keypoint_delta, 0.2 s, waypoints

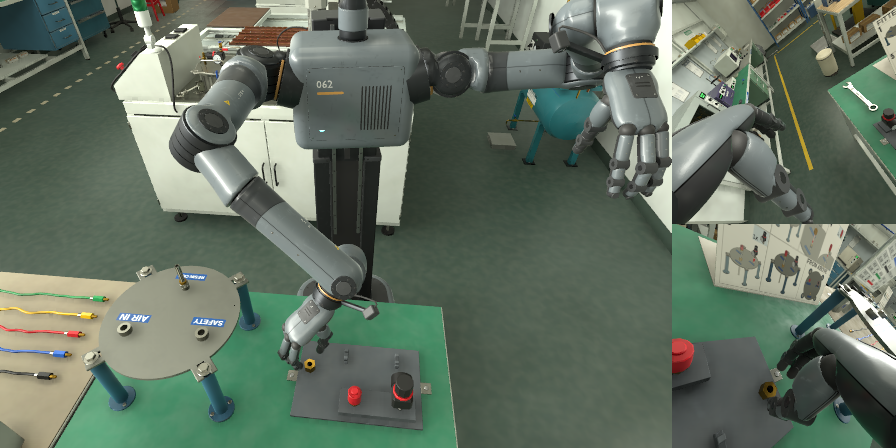R -64 746 447, 0 100 0, -85 0 -52, 37, tips 17 20 123, 26 74 125, 6 73 125, -13 40 67. L 399 331 513, 0 100 0, -5 0 100, 96, tips 17 13 122, 29 -106 123, 6 -107 125, -18 -107 121. Base. Camera 802, -1 65 76, 100 1 0

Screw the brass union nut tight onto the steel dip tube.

R500518499505501501495501501t500499500i500500500r500500500 L500500500 B500500500
